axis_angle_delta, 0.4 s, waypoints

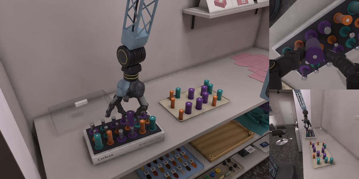R 626 320 189, 5 5 -100, 71 70 7, 32, tips 0 -28 175, 30 95 176, 0 27 178, -30 96 176. Camera -17 663 750, 74 -43 -52, -53 -85 -5

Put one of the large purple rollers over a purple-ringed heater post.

position: 0.1 -0.2 -3.0; rotation: 0.85 -0.53 0.00 1.1; gripper: 1.7; thumb: 0.0 1.1 -0.3; index: 0.0 0.0 0.0; middle: 0.0 -1.7 -0.5; ring: 0.0 0.0 0.0
